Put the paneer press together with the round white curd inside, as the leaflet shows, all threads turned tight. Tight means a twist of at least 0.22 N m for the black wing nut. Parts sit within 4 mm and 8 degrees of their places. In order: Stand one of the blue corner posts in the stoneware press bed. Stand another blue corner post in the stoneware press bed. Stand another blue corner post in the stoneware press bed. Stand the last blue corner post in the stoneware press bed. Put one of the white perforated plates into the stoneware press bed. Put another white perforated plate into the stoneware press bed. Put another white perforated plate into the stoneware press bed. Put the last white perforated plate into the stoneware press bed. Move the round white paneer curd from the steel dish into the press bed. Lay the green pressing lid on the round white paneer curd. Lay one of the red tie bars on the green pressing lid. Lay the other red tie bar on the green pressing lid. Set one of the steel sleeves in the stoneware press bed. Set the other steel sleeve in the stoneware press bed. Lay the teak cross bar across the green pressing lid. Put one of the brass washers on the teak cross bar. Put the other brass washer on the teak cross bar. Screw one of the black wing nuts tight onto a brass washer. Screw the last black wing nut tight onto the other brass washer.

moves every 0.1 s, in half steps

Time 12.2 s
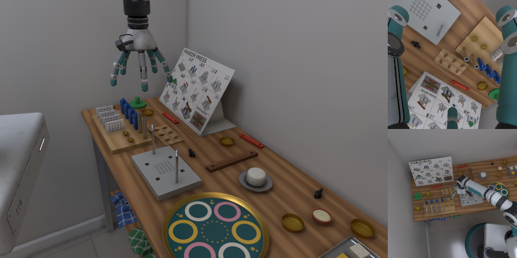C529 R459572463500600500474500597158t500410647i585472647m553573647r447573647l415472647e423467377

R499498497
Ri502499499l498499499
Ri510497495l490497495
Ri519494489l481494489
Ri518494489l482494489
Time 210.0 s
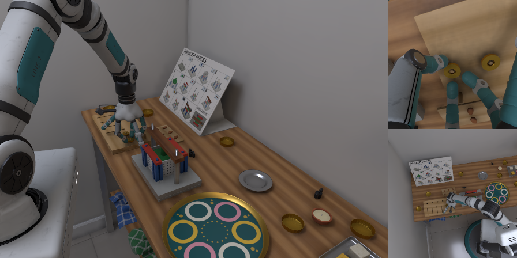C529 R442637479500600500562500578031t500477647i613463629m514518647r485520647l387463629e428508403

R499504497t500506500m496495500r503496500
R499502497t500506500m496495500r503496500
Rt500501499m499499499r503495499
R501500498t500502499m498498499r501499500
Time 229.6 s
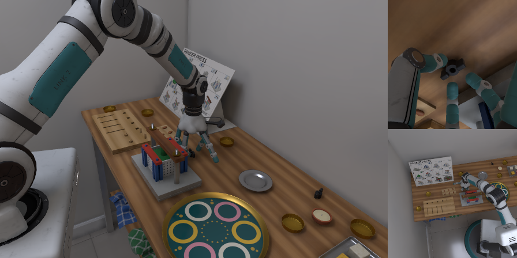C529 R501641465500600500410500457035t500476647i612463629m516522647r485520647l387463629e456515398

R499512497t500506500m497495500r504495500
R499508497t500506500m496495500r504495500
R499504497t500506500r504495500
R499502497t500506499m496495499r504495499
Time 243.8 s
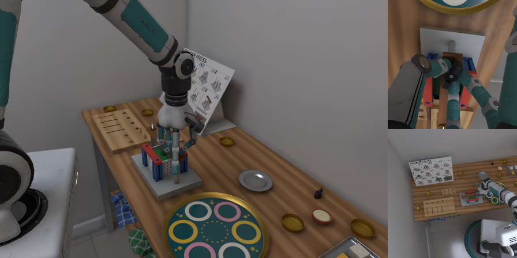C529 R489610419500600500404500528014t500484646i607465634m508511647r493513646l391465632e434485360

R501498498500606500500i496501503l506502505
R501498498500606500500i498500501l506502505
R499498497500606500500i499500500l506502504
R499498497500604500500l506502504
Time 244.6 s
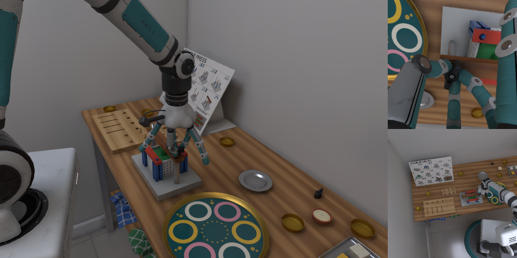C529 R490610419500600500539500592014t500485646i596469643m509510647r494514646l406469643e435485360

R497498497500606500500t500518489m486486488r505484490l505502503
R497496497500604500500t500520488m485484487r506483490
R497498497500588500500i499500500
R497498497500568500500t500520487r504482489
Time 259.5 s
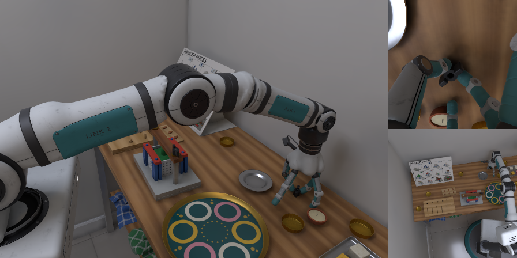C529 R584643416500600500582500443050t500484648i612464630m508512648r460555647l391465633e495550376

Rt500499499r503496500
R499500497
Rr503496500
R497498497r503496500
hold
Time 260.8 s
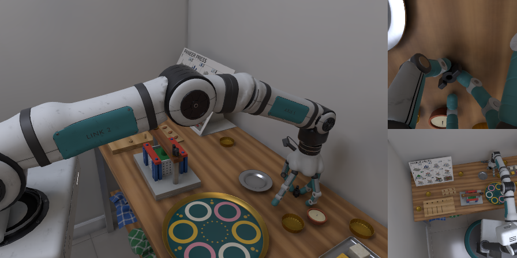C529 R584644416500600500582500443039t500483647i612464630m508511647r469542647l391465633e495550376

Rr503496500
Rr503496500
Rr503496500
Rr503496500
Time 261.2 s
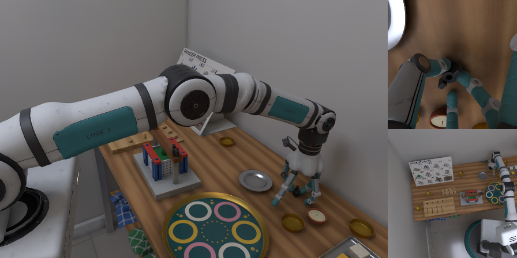C529 R584644416500600500582500443036t500483647i612464630m508511647r473537647l391465633e495550376

Rr503496500
Rr503496500
Rr503496500
Rr503496500
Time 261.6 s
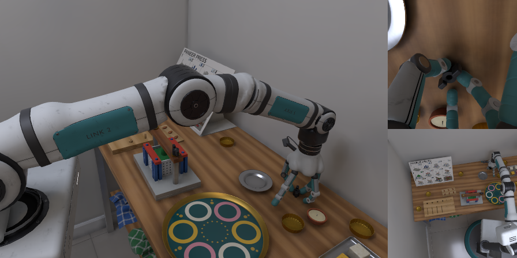C529 R584644416500600500582500443032t500483647i612464630m508511647r476533647l391465633e495550376

Rt500494500m506507500r510486500l498499498
R499496497t500490500m508510500r507490500
Rt500488500m509512500r504495500
Rt500490500m507510500r499502499
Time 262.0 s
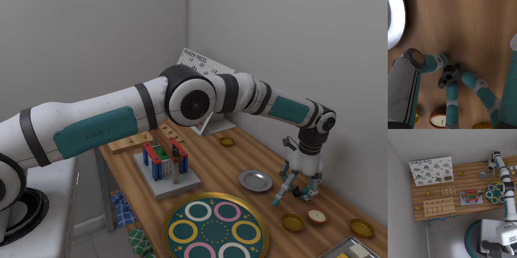C529 R584644416500600500582500443036t500474647i612464630m514519646r483523647l392465633e495550376

hold
hold
Rl496499496
R497494497
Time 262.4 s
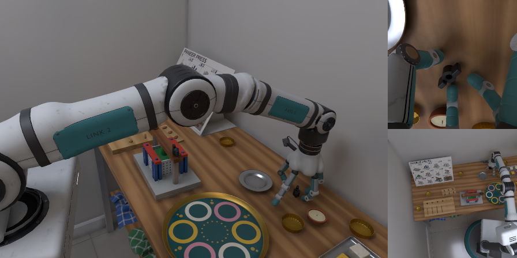C529 R584644416500600500582500443047t500468647i612464630m518525646r481526646l392465633e495550376

R497490497
R499474497
R498458499
R498456499
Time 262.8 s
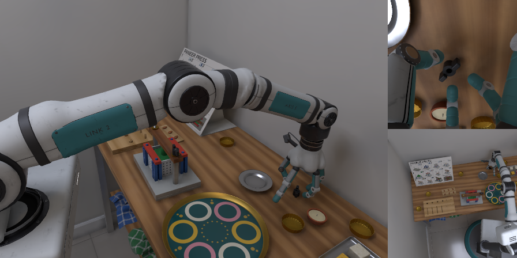C529 R584639416500600500582500443048t500468647i612464630m518526646r481526646l392465633e494547376

R497468497
R499482497
hold
hold
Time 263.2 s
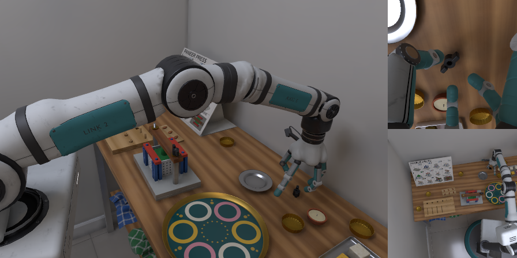C529 R584635416500600500582500443048t500468647i612464630m518526646r481526646l392465633e494545375

hold
R496502494500492500500t500502500m500499500r501499500l495499496
R494510493500482500500t500505500m498496500r503496500
R496518494502478501500t500505500
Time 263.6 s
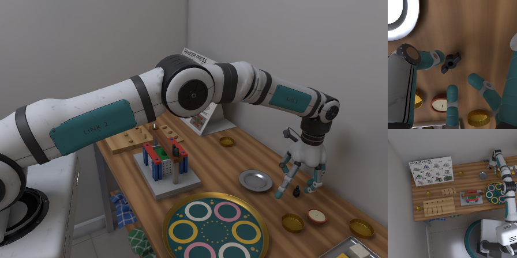C529 R583636416500600500585500448045t500470647i612464630m518525646r482525646l390465632e494545375

R495524496502480501500t500506500m497497500r503496500l497499497
R495524496500486500500t500505500m497497500r503496500
R495518496500492500500t500505500m497497500r503496500
R497514497501496498500t500505500m497496500r503496500
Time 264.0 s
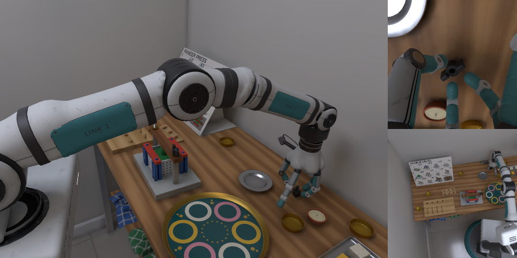C529 R583641416499600500591501458033t500477647i612464630m515521646r486520647l389464631e494547375

R499512497t500505500m497496500r503496500
R499508497500500500500t500505500m497496500r503496500
R499504497t500505500m497496500r503496500
R499502497t500506500m497496500r503496500
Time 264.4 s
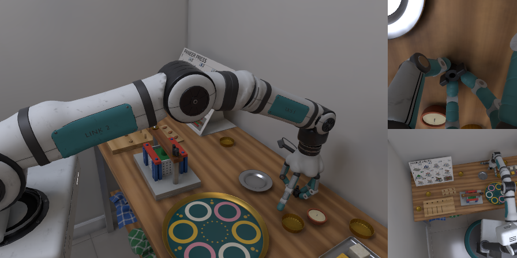C529 R583644415500600500591500458022t500483647i612464630m512516647r489516647l389464631e495548375

Rt500506500m497496500r503496500
R496498499t500501500m497496500r500499500
Rt500504497i501500499m498497498r502497498
Rt500509494i498501501m495493495r505492495l501500500
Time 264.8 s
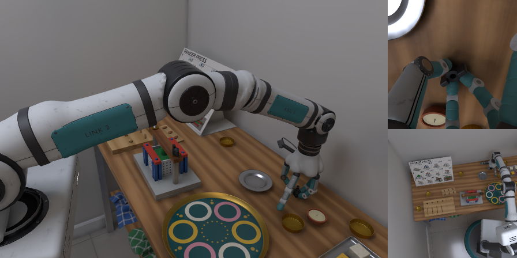C529 R583644415500600500591500458018t500485648i612464630m510514648r490515648l389464631e494548375

Rt500515491i495502504m493490493r508489493l504501503
R499494497t500513493i493502506m494492494r507491494l506502505
R497476497500496500500t500512493i495501504l505501504
R492456499500488500500i497501502l503501502
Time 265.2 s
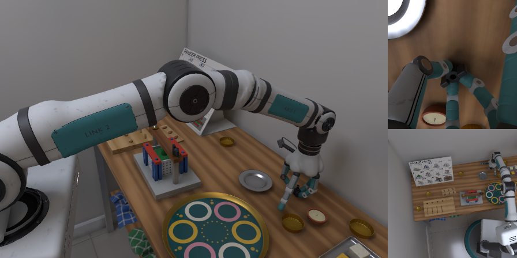C529 R583642415500600500591500459016t500486646i603467638m510514646r491514647l398467638e494547375

R466432510500470500500i497501502l502500501
R438416523500454500500
R411422532500446500500t500513493i496501502m494491495r506490494l499500499
R393444538500444500500t500513492i496501502m493490494r507489493
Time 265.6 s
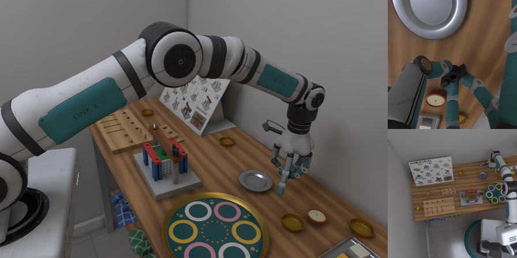C529 R574628419500600500599500483016t500487646i600467639m510514646r491514647l403468642e485528376

R385460542500444500500i496501503l497499498
R385466543500446500500i495502503
R383468543499446502500
R383470543499444502500i500500499
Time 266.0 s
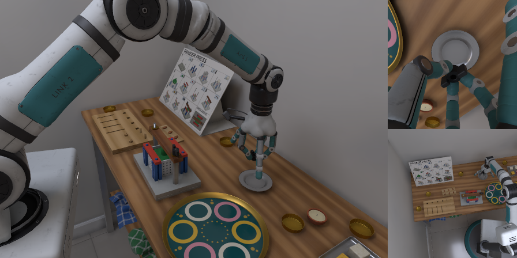C529 R545619429501600500595499530015t500487646i594470644m510514646r491514646l403468642e470510378

R383470543499444502500i499500500
R383468543501444503500i498500501
R383468543501444503500i496501502
R385468543500446500500
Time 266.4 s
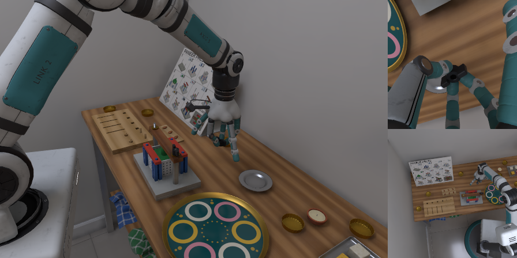C529 R520613439500600500574500567015t500487646i592470644m510514646r491514646l402468642e455499378

R385468543500446500500
R383468543499444502500t500513493i498501501r506488493
R383468543499444502500
R383470543501446503500
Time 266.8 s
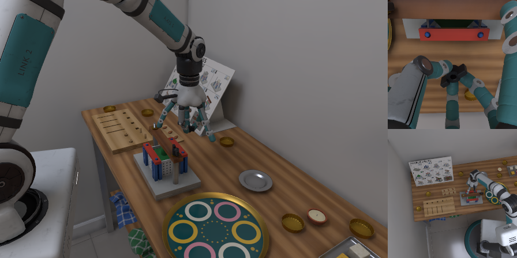C529 R494606448501600500540500592015t500486646i590471645m510514646r490513646l402468642e442493376

R385470542501446503500
R392472540500448500500
R418484530500462500500
R448496518501476503500
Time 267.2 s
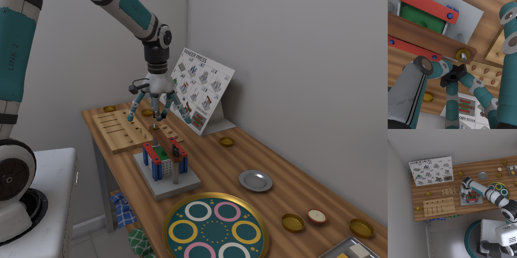C529 R474602456501600500507500600015t500486646i589471645m510513646r490513646l402468642e433490376

R478504507
R494506500
R499504497500500500500
hold
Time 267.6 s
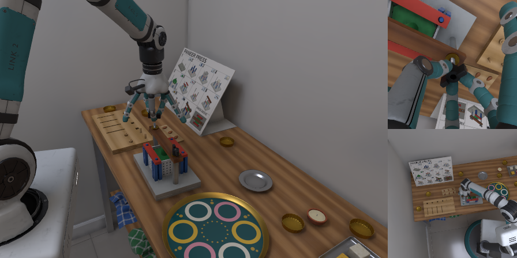C529 R469603458500600500500500600015t500486646i589471645m510513646r490513646l402468642e432490376

hold
R499504497500506500500
R500508496502512501500
R498506495502512501500
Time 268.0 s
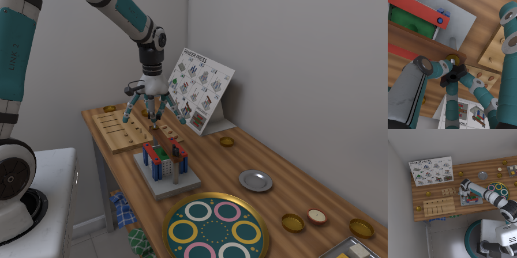C529 R469604458500600500504500600015t500486646i589471645m510513646r490513646l402468642e433490377

R498504495500508500500
R499504497
R498506499m494491494r508489492
R499506497
